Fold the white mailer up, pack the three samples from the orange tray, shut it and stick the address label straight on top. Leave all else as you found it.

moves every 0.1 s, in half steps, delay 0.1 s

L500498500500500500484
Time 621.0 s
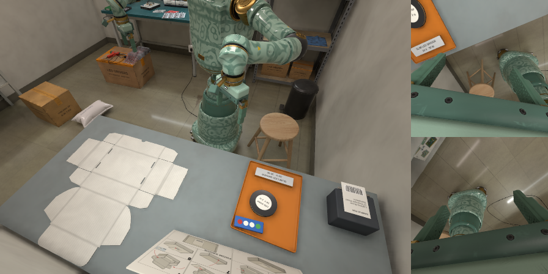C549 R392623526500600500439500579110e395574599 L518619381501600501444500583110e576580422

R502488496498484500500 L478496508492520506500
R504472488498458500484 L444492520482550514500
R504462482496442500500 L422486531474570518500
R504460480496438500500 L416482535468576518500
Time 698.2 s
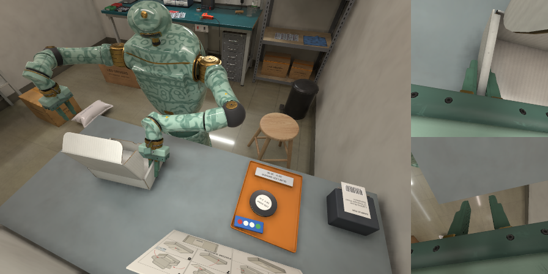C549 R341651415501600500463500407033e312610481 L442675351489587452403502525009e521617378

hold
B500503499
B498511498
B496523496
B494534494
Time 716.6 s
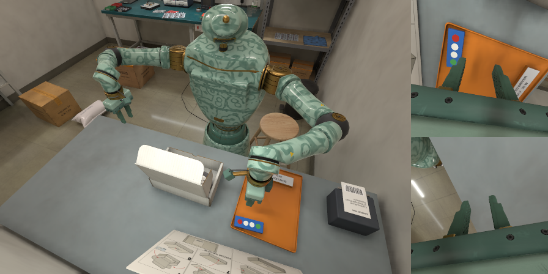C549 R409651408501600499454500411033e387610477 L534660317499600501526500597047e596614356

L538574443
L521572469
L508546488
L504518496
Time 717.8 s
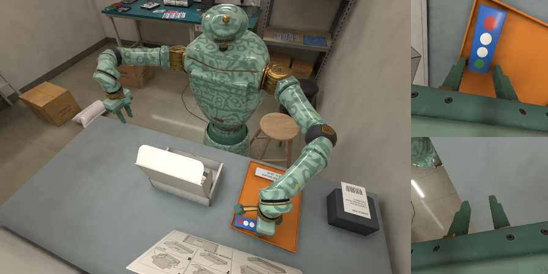C549 R409651408501600500454500411033e387610477 L541680302500600500525500597047e592626355

L500518502
L500516502
L500516502502500500480
L500502500
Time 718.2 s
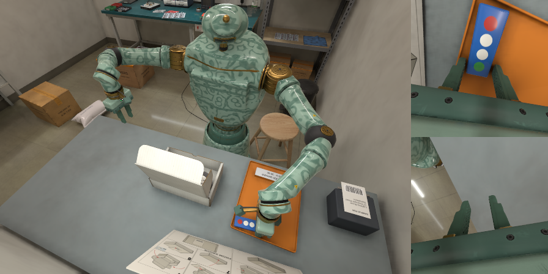C549 R409651409501600499454500411033e387611477 L541683303500600499525501597047e592627355

hold
hold
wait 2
L500490500
L500472502
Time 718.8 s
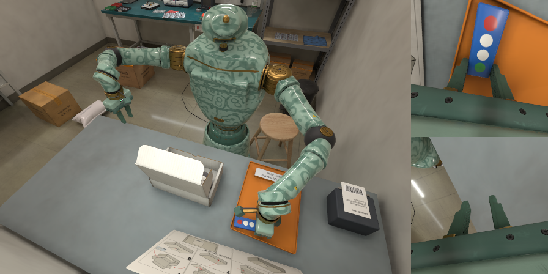C549 R409651408501600499454500411033e387610477 L541683303500600500525500597037e592627355

L505436516
L507412536
L496422566500504500500
L479446593502508500500
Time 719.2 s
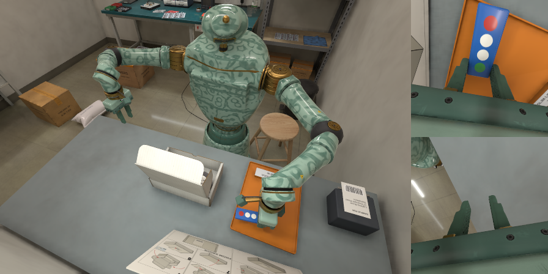C549 R409651408501600499454500411033e387610477 L542669307499600499525502597037e596622356

L469460605502508498500
L468462607504508498500
L466464605504510500500
L459468601504510500500
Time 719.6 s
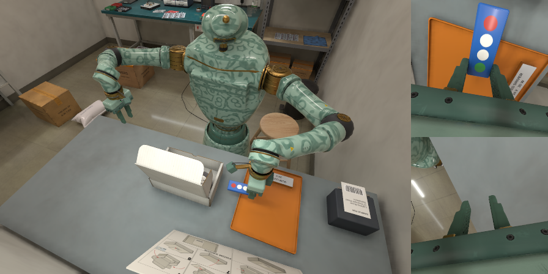C549 R409651408501600500454500411033e387610477 L535661329500600499531501595037e602616358

L441476588502506500500
L424484573
L408492559
L398496553
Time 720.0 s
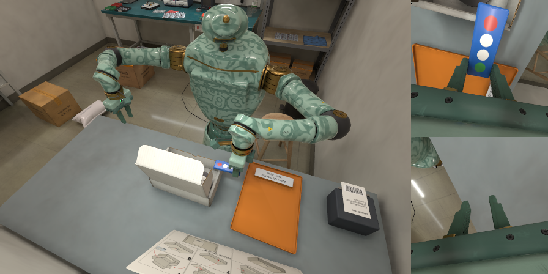C549 R409651408501600500454500411033e387610477 L522656346500600499535501594037e596611356

L394498548
L393498540
L391500528
L388504514
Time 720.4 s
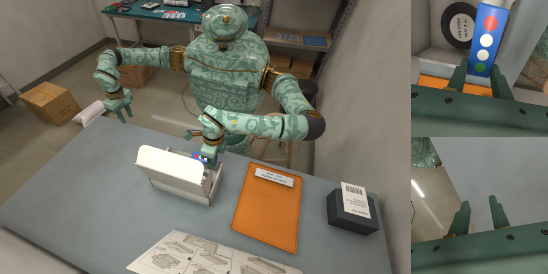C549 R409651408501600500454500411033e387610477 L500656355501600499535500594037e575608353

L386506502
L392510494
L428534490
L466560491
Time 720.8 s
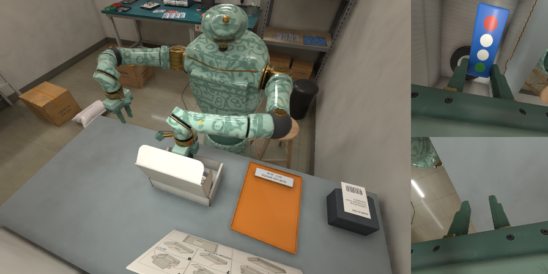C549 R409651408501600500454500411033e387610477 L477659355501600500535500594037e552608356

L490586492
L496596498
L498576500
L500546500
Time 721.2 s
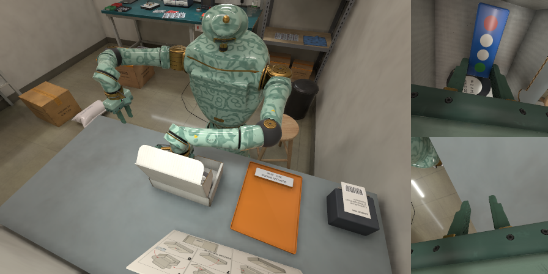C549 R409651408501600500454500411033e387610477 L474676355500600500535500594037e547619357

L502530500
L502526500
hold
L500504502500500500517
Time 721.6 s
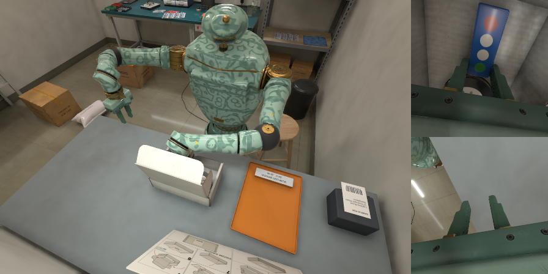C549 R409651408501600499454500411033e387610477 L474683354500600499535501594037e547624357

L500500502
hold
hold
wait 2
L502456500
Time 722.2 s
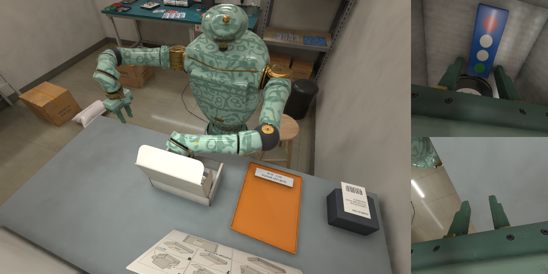C549 R409651408501600499454500411033e387610477 L474683355500600499535501594054e547625357

L502410502
L504380508
L513380518
L547406524504500506500
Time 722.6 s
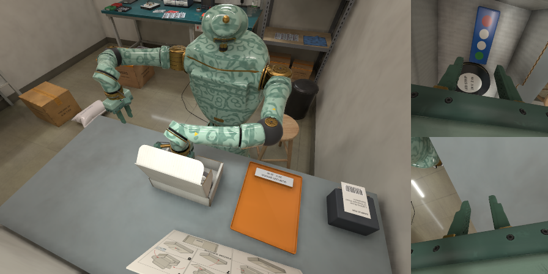C549 R409651408501600499454500411033e387610477 L475665355499600499535501594054e549611357

L587440527506500512500
L612470512504500508500
L618488492500500500500
L617500480500500494500
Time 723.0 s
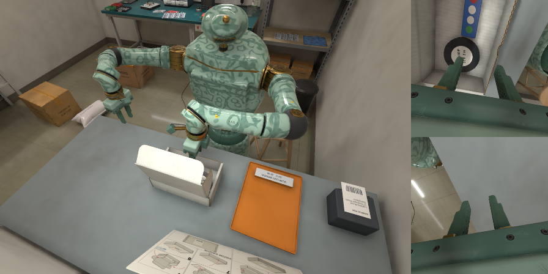C549 R409651408501600499454500411033e387611477 L493653358494600501535502594054e572607353

L619504474500500492500
L621504470500500492500e600512513
L623504472500500492509
L626510486
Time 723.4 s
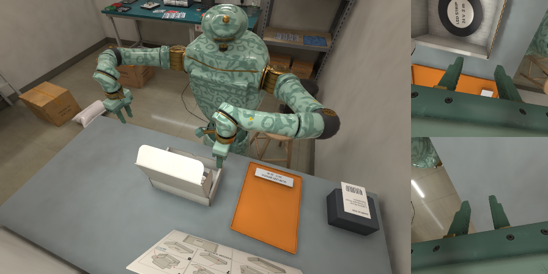C549 R409651408501600499454500411033e387611477 L514654353497600500535501594054e589608355

L630514500
L630518506
L630522506500500498500
L628542500
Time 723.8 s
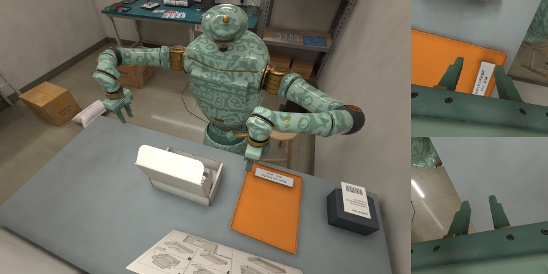C549 R409651408501600499454500411033e387611477 L541656351499600500535501594054e613612364

L616556494500500498500
L574542496
L530516499
hold
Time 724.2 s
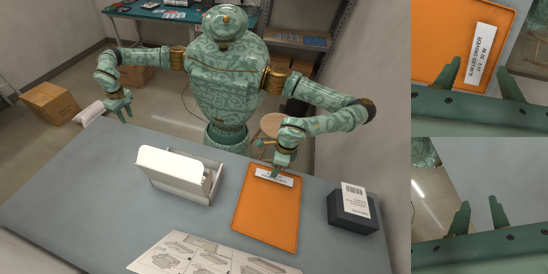C549 R409651408501600499454500411033e387611477 L563666351499600500535501594063e631617378

hold
L502534496500504500500
L504566492500506500493
L504568494
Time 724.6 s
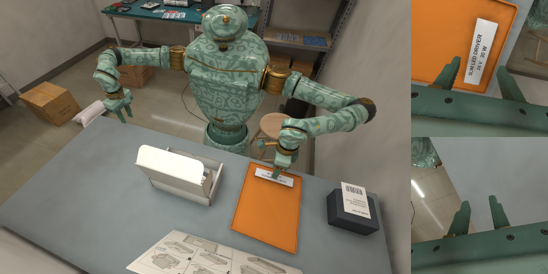C549 R409651408501600499454500411033e387611477 L564671350499600500537500593062e632619379

L502550500
L500532502498500500500
L500520500
L500516500
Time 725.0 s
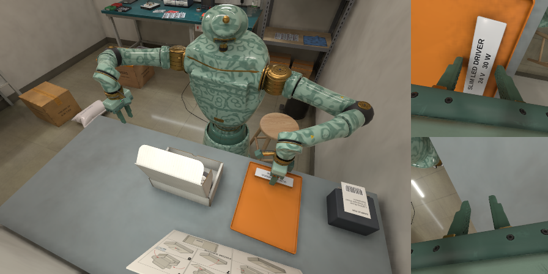C549 R409651408501600499454500411033e387611477 L564680349500600500537500593056e631621379

L500514500
hold
hold
L500502502500500500472
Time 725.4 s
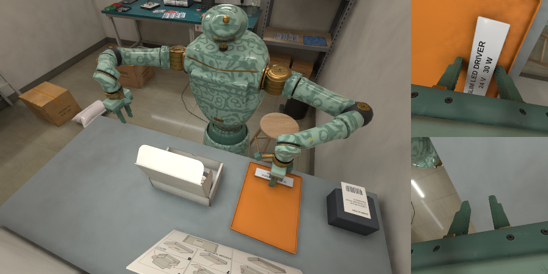C549 R409651408501600499454500411033e387611477 L564683349500600500538501593056e631621379

hold
L500500500
hold
hold
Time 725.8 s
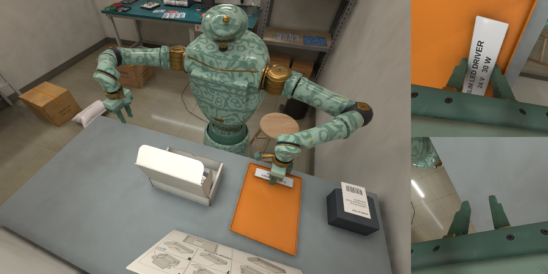C549 R409651408501600499454500411033e387611477 L564683349500600500538500593040e631621379

hold
L500490500
L500472502
L500440502
L494416502
L456422503
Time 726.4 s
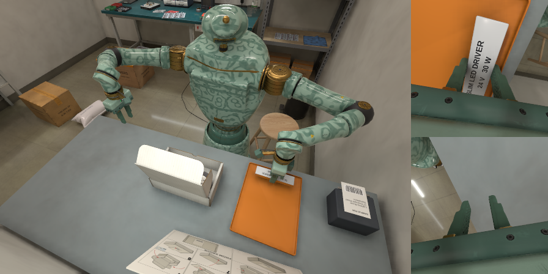C549 R409651408501600500454500411033e387611477 L564677349499600499537501593039e632620379

L414440505e434478436
L392454506500498500500
L392454506500496500500
L392458510
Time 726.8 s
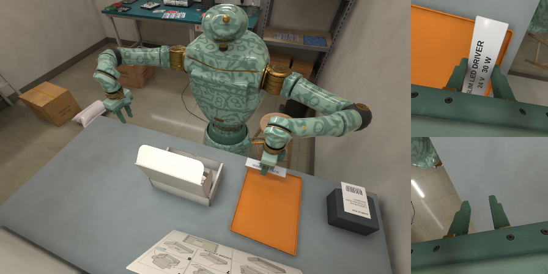C549 R409651408501600500454500411033e387610477 L549663350500600499537501593039e620615368

L390466512
L386478516500498502500
R504500498500500498540 L385488518
R523502477496498492540 L385496520
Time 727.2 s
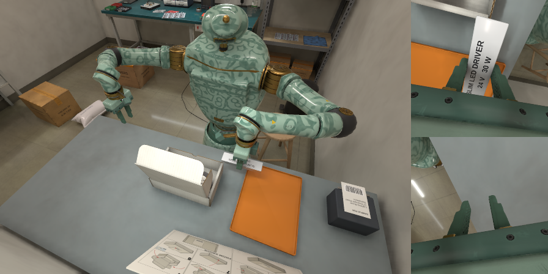C549 R409651408501600500454500411033e387610477 L523656353500600500535500594039e592609355

R543506455494496486540 L385498520
R554508442493496484519 L384500512
R556510440491496484500 L386502504
R556510440491496484500 L386506490
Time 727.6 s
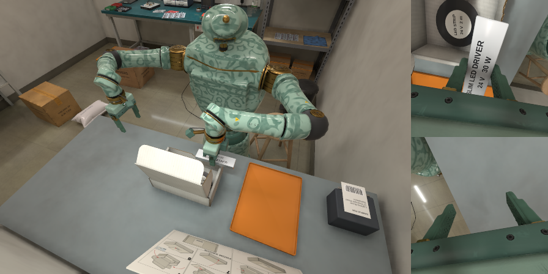C549 R416652400509600497456501410088e387612470 L501656356500600500535500594039e574607353

R554508440491494482500 L393512480
R554508440491494482500 L429536478
R556508440489496482500 L469560485
R558508440489496482500 L494572492
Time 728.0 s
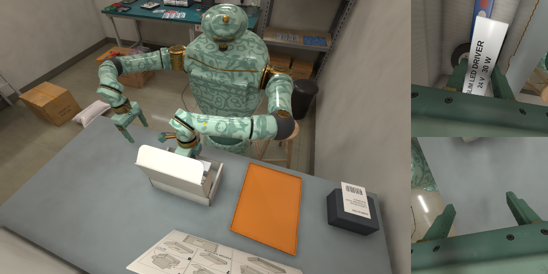C549 R428654388522597492460502409088e390615459 L480660354501600500535500594039e553610355

R556508440491496482500 L502572498
R554510440491496484500 L502558500
R554508440489496484500 L502538500
R554508440489496482500 L502528500
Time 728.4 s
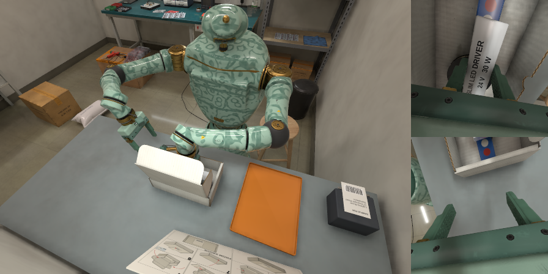C549 R440657375534593488463502407088e394620448 L479674353500600500535501594039e553620355

R552508444491496482500 L502524500
R533506465494498490500 L502516500
L500504502500500500517
R502496500
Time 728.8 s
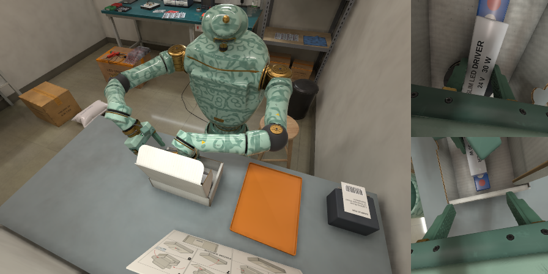C549 R449659364544589485465501406088e400624440 L479680352500600500535501594039e553623355

L500498502
hold
hold
hold
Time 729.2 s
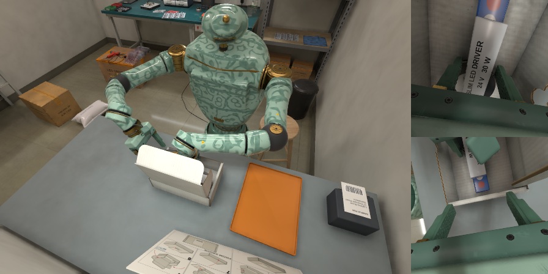C549 R450659364544588484465500406088e400625440 L479680353500600500535501594056e553623355

hold
hold
R502516506 L500466500
R506532508 L500430502
R504530508 L502400506
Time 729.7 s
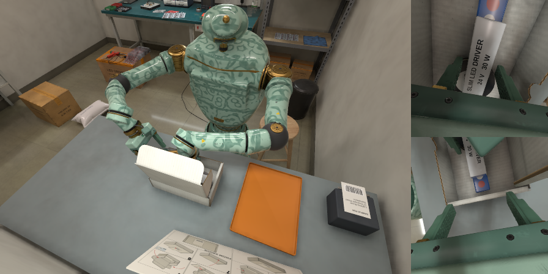C549 R450662365544588484465500406088e399627441 L479673353499600499535501594056e553619355

R502520504 L504388514496500500540
R502514502 L499380526476500509540
R502514502 L491378536454500516540
L487380536445500520515e505410520
